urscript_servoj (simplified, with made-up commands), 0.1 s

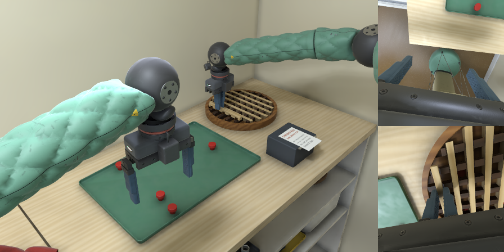R joints 104 36 -119 67 -71 75 18, 984 -364 60, 0 0 -100, 13 -99 0, 11. L joints 113 55 -85 134 -65 97 -99, 507 182 297, 0 0 -100, 0 -100 0, 110. Torso joints 608. Camera 32 442 769, 69 -48 -54, -59 -81 -4
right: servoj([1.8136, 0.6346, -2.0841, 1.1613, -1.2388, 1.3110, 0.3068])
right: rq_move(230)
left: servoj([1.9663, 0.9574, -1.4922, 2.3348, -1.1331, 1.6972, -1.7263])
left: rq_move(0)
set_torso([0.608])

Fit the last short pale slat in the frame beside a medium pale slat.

right: servoj([1.8075, 0.6327, -2.0839, 1.1590, -1.2406, 1.3064, 0.3070])
right: rq_move(255)
